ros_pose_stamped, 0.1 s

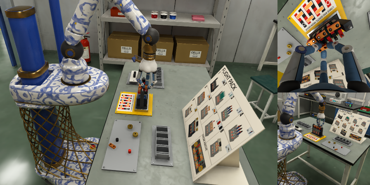R 447 -75 122, -2 0 -100, 91 41 -2, 16, tips 0 -15 146, 16 8 146, -13 7 146. Base. Camera 439 -1007 658, -3 85 -53, 100 6 4
pose: {position: {x: 0.4468, y: -0.0753, z: 0.1219}, orientation: {x: -0.544, y: -0.839, z: 0.004, w: 0.010}}
gripper: {position: 0.0159}
thumb: {thumb_x: 0.0000, thumb_y: -0.0150, thumb_z: 0.1460}
index: {index_x: 0.0164, index_y: 0.0083, index_z: 0.1455}
middle: {middle_x: -0.0126, middle_y: 0.0072, middle_z: 0.1459}
base: {forward: 0.0000, left: 0.0000, turn_left: 0.000}

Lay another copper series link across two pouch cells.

pose: {position: {x: 0.4465, y: -0.0752, z: 0.1176}, orientation: {x: -0.544, y: -0.839, z: 0.005, w: 0.011}}
gripper: {position: 0.0181}
thumb: {thumb_x: 0.0000, thumb_y: -0.0166, thumb_z: 0.1460}
index: {index_x: 0.0182, index_y: 0.0095, index_z: 0.1464}
middle: {middle_x: -0.0141, middle_y: 0.0078, middle_z: 0.1459}
base: {forward: 0.0000, left: 0.0001, turn_left: 0.000}
